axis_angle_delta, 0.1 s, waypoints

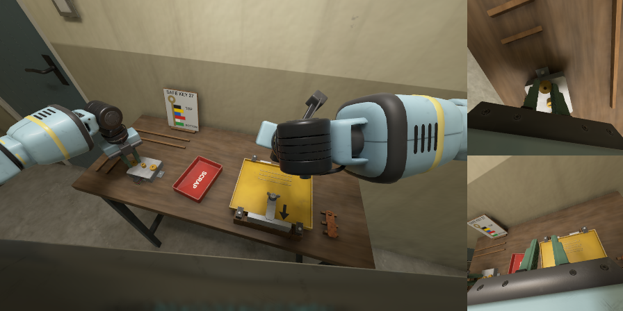R 461 -78 1101, 76 0 -65, -16 -97 -19, 26. L 519 404 895, -1 0 -100, 75 -66 0, 22. Base. Camera 116 5 1421, 66 5 -75, 7 -100 0

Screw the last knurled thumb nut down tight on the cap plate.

right position: 0.0 0.1 -0.1; rotation: 0.34 0.92 0.22 0.5
left position: 0.1 0.1 0.1; rotation: 0.00 -0.03 -1.00 12.2; gripper: 0.0
base: 0.0 0.0 0.0
